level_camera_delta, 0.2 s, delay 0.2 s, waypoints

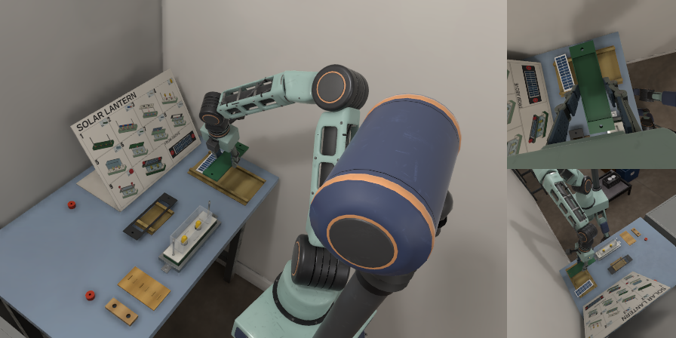R 41 861 912, 19 92 34, 87 0 -50, 54. Base. Camera 1025, 11 70 71, 99 -15 0

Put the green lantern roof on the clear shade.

R485493400498499500492 B500500500
